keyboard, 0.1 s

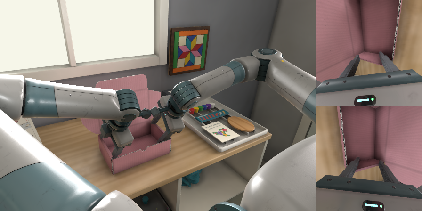R 3 474 699, -32 82 47, -30 -56 78, 76. L -170 471 599, -33 84 42, 51 54 -67, 76. Base. Camera 534, 1 46 89, 100 -1 0

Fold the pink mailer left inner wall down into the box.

R> x2 L> d3 f2 w2 x1
